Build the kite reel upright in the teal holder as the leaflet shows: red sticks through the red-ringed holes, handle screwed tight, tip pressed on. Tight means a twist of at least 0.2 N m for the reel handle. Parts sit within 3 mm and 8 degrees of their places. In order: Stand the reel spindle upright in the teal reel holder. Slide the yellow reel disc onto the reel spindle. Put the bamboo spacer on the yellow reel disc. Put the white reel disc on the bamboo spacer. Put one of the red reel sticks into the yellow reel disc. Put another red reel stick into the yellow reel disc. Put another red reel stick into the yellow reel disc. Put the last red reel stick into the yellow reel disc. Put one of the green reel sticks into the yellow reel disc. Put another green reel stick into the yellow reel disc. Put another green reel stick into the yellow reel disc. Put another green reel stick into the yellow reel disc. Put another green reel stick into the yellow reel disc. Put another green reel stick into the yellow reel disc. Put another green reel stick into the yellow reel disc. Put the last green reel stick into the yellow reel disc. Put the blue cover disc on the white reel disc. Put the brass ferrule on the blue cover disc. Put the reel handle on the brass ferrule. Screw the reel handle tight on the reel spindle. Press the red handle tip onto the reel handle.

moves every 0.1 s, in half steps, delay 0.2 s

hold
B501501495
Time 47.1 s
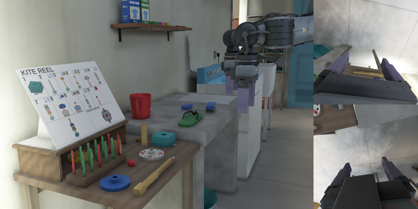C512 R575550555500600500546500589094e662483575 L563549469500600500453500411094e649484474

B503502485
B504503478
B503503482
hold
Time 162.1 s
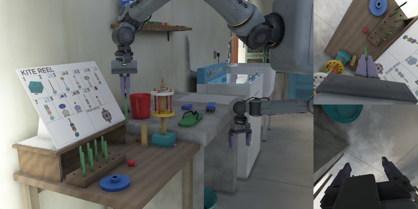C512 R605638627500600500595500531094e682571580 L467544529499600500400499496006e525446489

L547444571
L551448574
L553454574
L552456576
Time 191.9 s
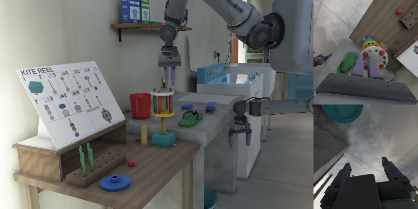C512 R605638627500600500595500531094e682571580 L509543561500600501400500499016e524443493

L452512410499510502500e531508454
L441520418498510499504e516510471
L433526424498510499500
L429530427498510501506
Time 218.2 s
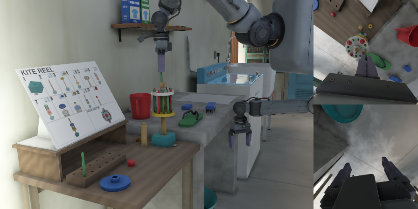C512 R605638627500600500595500531094e682571580 L502531576500600500495500600006e523437507

L500558500
L499540502
L500526500
L500514500
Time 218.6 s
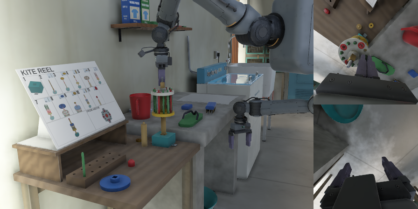C512 R605638627500600500595500531094e682571580 L502544577500600500495500600006e517444509

L500506500
hold
hold
L500500500500500500511
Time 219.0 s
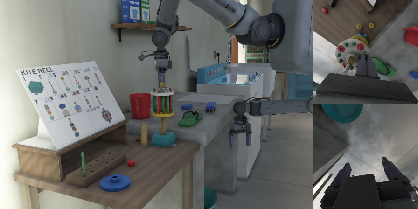C512 R605638627500600500595500531094e682571580 L502548577500600500495500600006e515446510

hold
hold
hold
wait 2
L500490500
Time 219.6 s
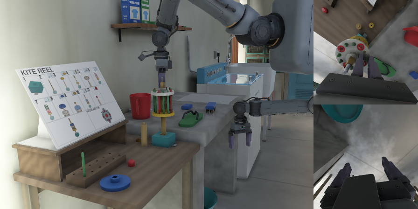C512 R605638627500600500595500531094e682571580 L502548577500600500495500600017e515446510

L498470499
L475468493500498500500
L438482485500494500500
L412494480500492500500
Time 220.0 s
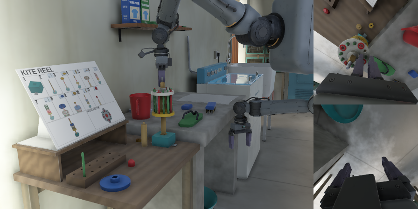C512 R605638627500600500595500531094e682571580 L501544576499600500495500600017e516445510

L402500478500492500500e496500515
L400502477500492500500
L400502477500490500500
L406504471500490500500
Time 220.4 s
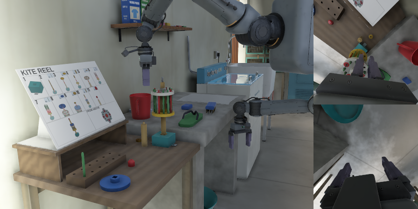C512 R605638627500600500595500531094e682571580 L482543572500600500489500599017e516444510

L417508461499490502500
L434514447499490502500
L450522431499490502500
L464528418500490500503
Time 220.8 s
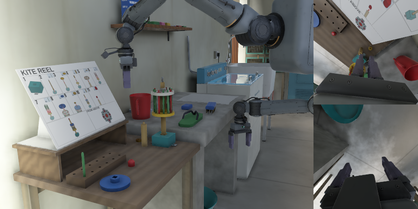C512 R605638627500600500595500531094e682571580 L462544565500600500482500598017e514447515

L472530410500490500500
L475532406499488502500
L475532406499488502500
L475532406500488500500
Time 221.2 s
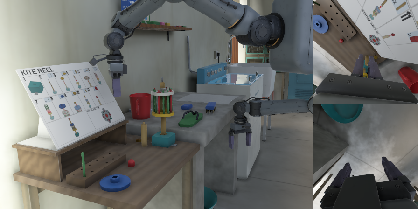C512 R605638627500600500595500531094e682571580 L454550546500600500474500597018e513450508

L475532406500490500500
L475532406500490500500
L475532406498488499500
L475532406498488499503
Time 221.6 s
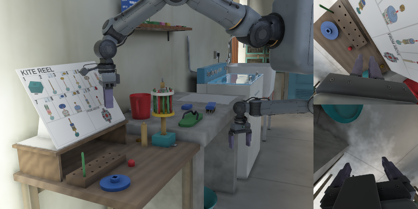C512 R605638627500600500595500531094e682571580 L450557528500600500467500594020e514454501

L475532406499490502500
L475530406499490502504
L476532404500488500500
L474532406500488500500
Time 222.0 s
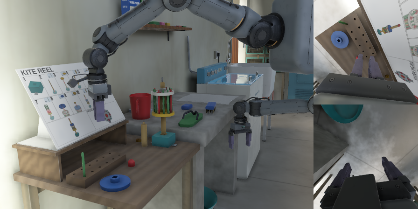C512 R605638627500600500595500531094e682571580 L444564507500600500459500591020e513459498

L475532408499488502500
L478532411499490502500
L480534420500490500500
L485538442
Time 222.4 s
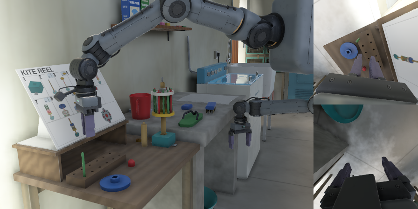C512 R605638627500600500595500531094e682571580 L438572484500600500450500587024e511468496

L490542475
L497538495
L500528500
L501514498498498501500
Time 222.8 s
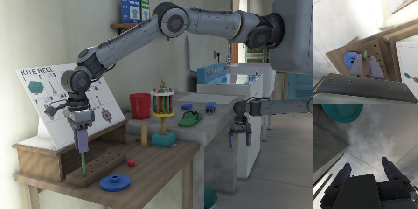C512 R605638627500600500595500531094e682571580 L435581474501600501447500585024e508480496

hold
L498500499
hold
hold
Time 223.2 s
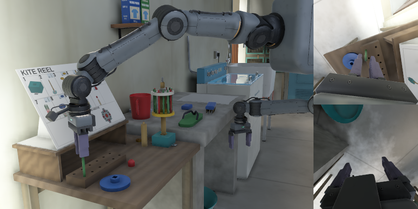C512 R605638627500600500595500531094e682571580 L435583473500600499446500584024e508482496

hold
hold
L502500499
hold
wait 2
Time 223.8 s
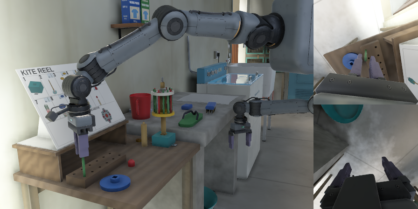C512 R605638627500600500595500531094e682571580 L435583473500600499446500584024e508482496

L500500500500500500476
hold
hold
hold
hold
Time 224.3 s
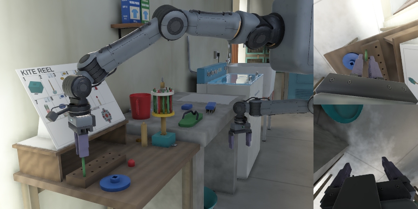C512 R605638627500600500595500531094e682571580 L436583473500600499446500584013e508482496

hold
L500486500
L500462500
L500440500
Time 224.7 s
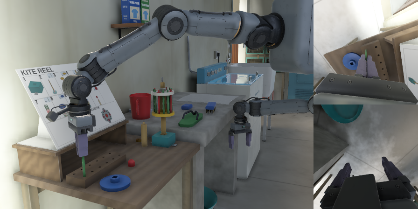C512 R605638627500600500595500531094e682571580 L436583473500600499446500584006e508482496

L500426500
L508428517
L525438544
L541450565
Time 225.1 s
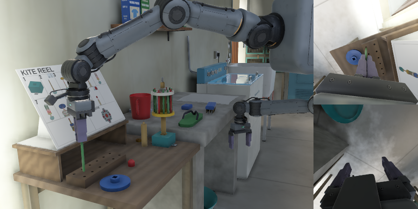C512 R605638627500600500595500531094e682571580 L436569473500600499446500584006e509473495

L546454575
L548456577
L547456579502500499500
L549456579
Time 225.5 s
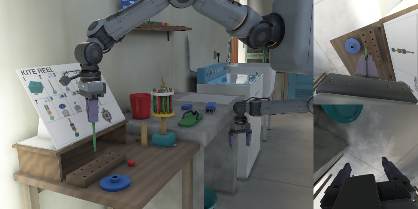C512 R605638627500600500595500531094e682571580 L444558488499600499446500584006e516457493

L549456579
L547458579
L547458579
L547456579
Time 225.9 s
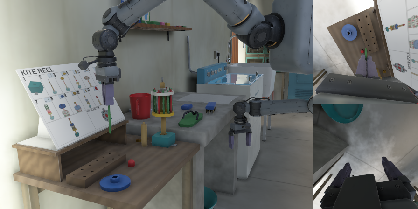C512 R605638627500600500595500531094e682571580 L455548505499600500447500584006e523445492

L547456579
L547456579
L549456579
L547456579
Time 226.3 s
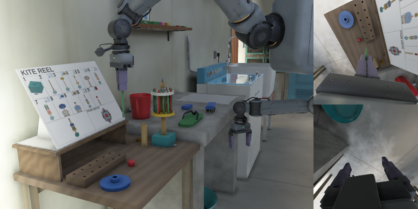C512 R605638627500600500595500531094e682571580 L466538523500600500446500584006e529438492

L547456579e502498501
L547456579e496504499
L548456577e499494512
L548456577
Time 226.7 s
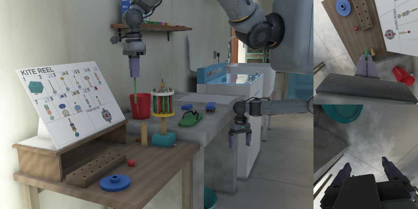C512 R605638627500600500595500531094e682571580 L476528540499600500446500584006e531435493

L547458579
L549462581
L549472581
L546490576
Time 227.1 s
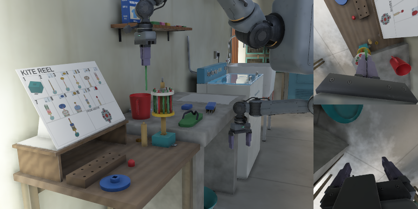C512 R605638627500600500595500531094e682571580 L487519558500600500446500584006e531433497

L542510567
L531522548
L513526522502498501500
L503520505
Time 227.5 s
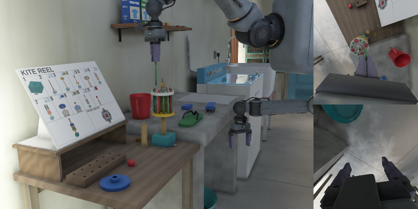C512 R605638627500600500595500531094e682571580 L496518573500600500446500584006e528432506

hold
hold
hold
hold
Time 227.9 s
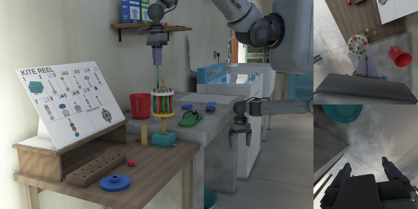C512 R605638627500600500595500531094e682571580 L497521575500600501446499584006e526434507

L498502499499500498500
L498508499499498498500
L498514501
L498522499498498499500
L500542500
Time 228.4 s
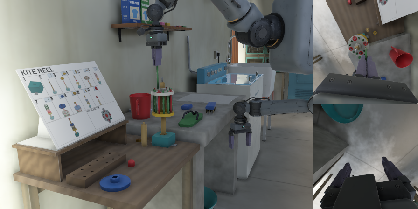C512 R605638627500600500595500531094e682571580 L497522575501600500445500584006e525434507

L500564500
L500576500e473530507
L500578500e473530509
L500566500e475530508
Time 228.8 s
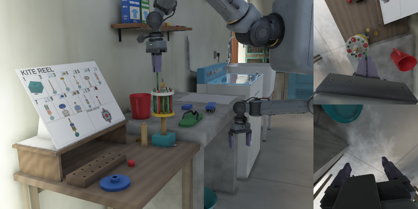C512 R605638627500600500595500531094e682571580 L497531575501600499444501583006e521438508

L500550500e482524506
L500532500
L500518500
hold
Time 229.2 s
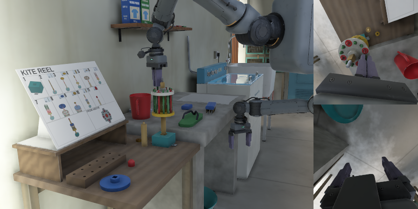C512 R605638627500600500595500531094e682571580 L497546575501600499444501583006e516444511

L500502500
hold
hold
L500500500500500500510
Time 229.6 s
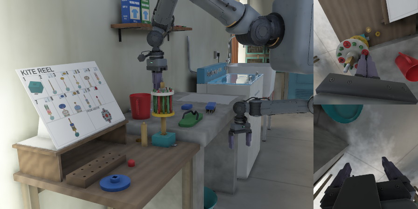C512 R605638627500600500595500531094e682571580 L497548575501600499444501583006e515445511

hold
hold
hold
L500496500
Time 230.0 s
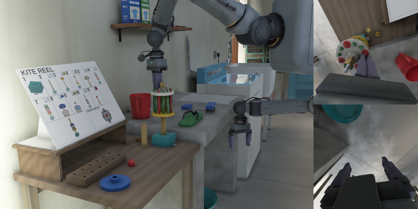C512 R605638627500600500595500531094e682571580 L497548575501600499444501583011e515445511

L500480500
L494466492500498500500
L474472466500488500500
L453488438500478500500
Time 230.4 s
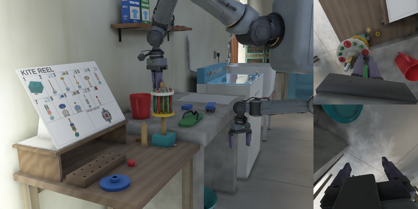C512 R605638627500600500595500531094e682571580 L497546575501600499444501583016e516444510

L442498422500474500500
L441504418500474500503
L447514419500474500500
L455524420499476502506
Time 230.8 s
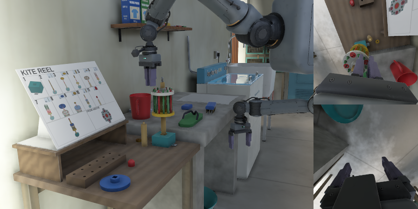C512 R605638627500600500595500531094e682571580 L488543563501600500433501575016e520443503

L466538418499476502500
L474548419500476500504
L479554418500476500500
L479556418499476502503
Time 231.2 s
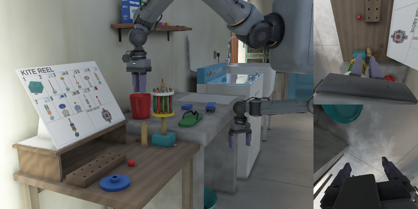C512 R605638627500600500595500531094e682571580 L478548545501600500420501561022e522444495

L481558418499478502500
L480558420500478500504
L480556420500476500500
L481556418499476502504
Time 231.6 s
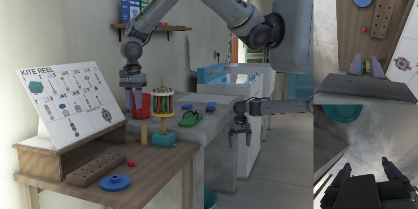C512 R605638627500600500595500531094e682571580 L473560527501600500411500545029e523448489

L481558418499478502500
L481558418500478500504
L481556418500476500500
L479556418498476501503
